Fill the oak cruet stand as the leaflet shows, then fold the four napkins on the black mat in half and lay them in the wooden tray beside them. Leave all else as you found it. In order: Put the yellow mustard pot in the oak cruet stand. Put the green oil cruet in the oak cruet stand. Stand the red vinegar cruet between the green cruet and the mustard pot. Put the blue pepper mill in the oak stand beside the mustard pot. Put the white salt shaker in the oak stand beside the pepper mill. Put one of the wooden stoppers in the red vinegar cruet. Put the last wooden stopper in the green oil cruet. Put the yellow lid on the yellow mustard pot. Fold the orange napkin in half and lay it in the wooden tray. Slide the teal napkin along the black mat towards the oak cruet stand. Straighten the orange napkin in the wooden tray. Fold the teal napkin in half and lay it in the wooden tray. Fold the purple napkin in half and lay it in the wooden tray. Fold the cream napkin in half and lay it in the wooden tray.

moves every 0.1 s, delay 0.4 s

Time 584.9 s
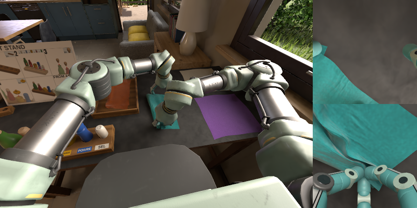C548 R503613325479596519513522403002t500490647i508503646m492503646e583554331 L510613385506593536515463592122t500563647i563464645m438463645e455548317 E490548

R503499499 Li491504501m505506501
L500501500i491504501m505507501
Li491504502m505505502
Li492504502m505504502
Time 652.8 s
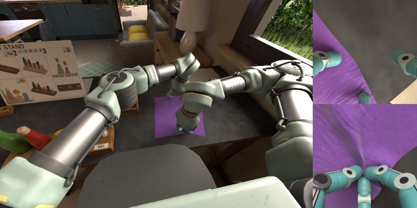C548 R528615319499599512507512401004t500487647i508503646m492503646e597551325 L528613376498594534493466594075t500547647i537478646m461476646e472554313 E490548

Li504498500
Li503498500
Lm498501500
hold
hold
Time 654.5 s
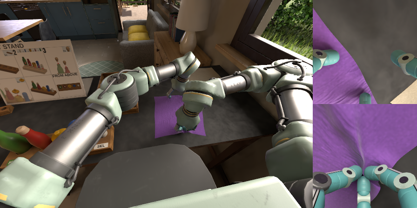C548 R528614319499599512507512401004t500487647i508503646m493503646e597550325 L527612376498594534493466594078t500547647i540477647m459477647e472555313 E490548

L496502498t500488500i490506500m511505500
L495502497501499500500t500488500i489506500m511505500
L495502497t500489500i489506500m511506500e496498502
L495502497t500495500i490505500m505503500
L495501497t500496500i495502500m505503500
L494501497t500499500m501500500
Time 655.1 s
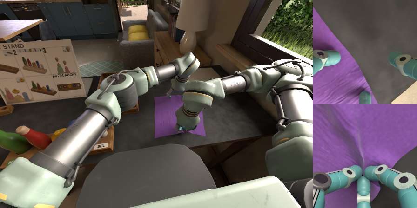C548 R528614319499599512507512401004t500487647i508503646m493503646e596550325 L527612375498594534493466594064t500538647i536479647m466480647e471556313 E490548

R499498499 L494501497500499500500t500494498i494503498m508503498
L493501497t500488496i487507495m516507495
L493501496t500485495i483509493m520509492
Lt500504501i502498501m498498501
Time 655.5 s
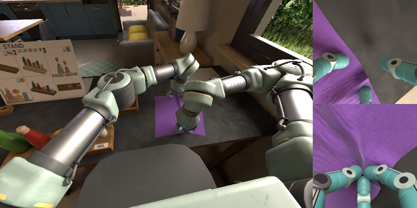C548 R528614319499599512507512401004t500487647i508503646m493502646e597550325 L526613375497594534493465594047t500531647i528485647m471485647e469554314 E490548

L497499497i508495504
hold
Li505497502m495497502
Lt500501501i505497502m496497502
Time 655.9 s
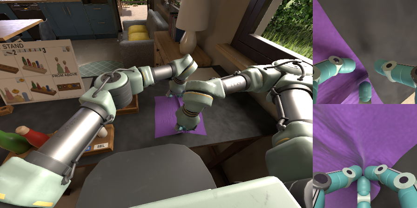C548 R528614319499599512507512401004t500487647i508503646m493502646e597550325 L524614374497594534492466594018t500518643i515492642m486492642e467555315 E490548

Lm496497502
Li505496502m495497502
L499500498i506496502m495496502
Lt500492500i495502501m505502501
L500500497t500498499i499500500m501500500
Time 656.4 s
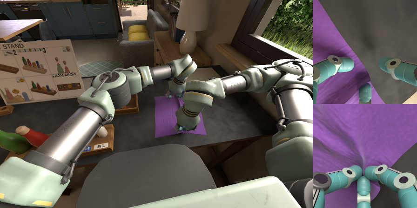C548 R528614319499599512507512401004t500487647i508503646m493502646e597550325 L524613374497594534492465593039t500529647i523487646m477487646e466555315 E490548

L501500497500501500500t500494498i494503498m506503498
L502500497t500491496i487506495m512506495
L503500497500501499500t500488496i485508494m514507494
L503498496500501499500i489506496
L502498496t500504503i505497504m495497504
L502498497500501499500t500504504i506497505m494497505
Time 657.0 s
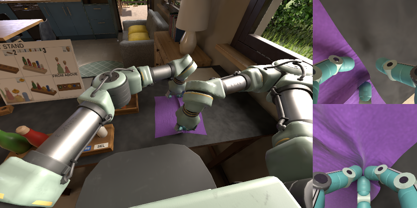C548 R528614319499599512507512401004t500487647i508503646m493502646e597550325 L524614374497594534492466594030t500524646i520489645m480489645e467555315 E490548

L502498497t500503504i506497505m495497505
L501497496t500499500i498501500m501501500
L501496496501501500500t500498500i500500501m500500501
L500496496t500499500
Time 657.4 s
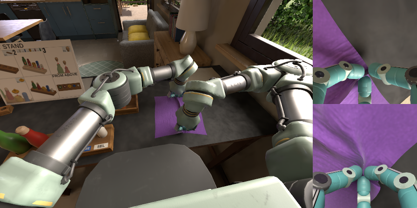C548 R528614319499599512507512401004t500487647i508503646m493502646e597550325 L525614373498594534493466594014t500517644i512493644m488493643e467555314 E490548

L499496496
L499497497
hold
hold
